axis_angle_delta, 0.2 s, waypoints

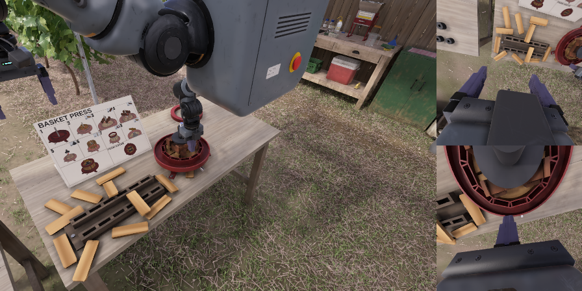R 267 -50 939, 0 0 -100, -12 -99 0, 0. L 324 425 1305, 0 0 -100, 0 -100 0, 94. Base. Camera -317 477 1610, 49 -60 -63, -73 -68 8

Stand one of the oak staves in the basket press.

right position: -2.8 1.8 -4.1; rotation: 0.01 -0.02 -1.00 9.8
left position: 0.0 0.0 0.0
base: 0.0 0.0 0.0
